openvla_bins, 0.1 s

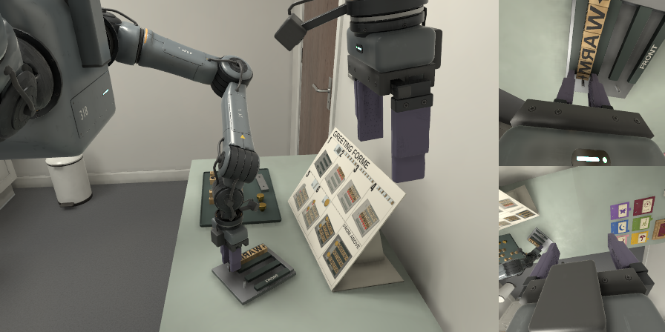R 147 -21 399, 17 88 44, 5 44 -90, 94. L -47 250 973, 2 89 45, 58 36 -73, 28. Base. Camera 697, -2 -89 -45

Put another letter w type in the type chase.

128 128 128 128 128 128 255 128 127 127 128 128 128 98 128 128 128
